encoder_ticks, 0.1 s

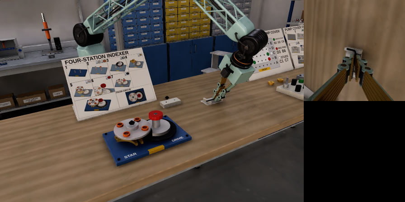R joints -31 61 71 15 75 113, 694 493 33, -50 0 -87, 87 0 -50, 4. Torso joints 100. Camera 1469 -189 494, -84 34 -43, 41 91 -6
1700,2739,2858,2222,2902,3332,4,100

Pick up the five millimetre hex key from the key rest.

1700,2737,2859,2222,2904,3332,0,100
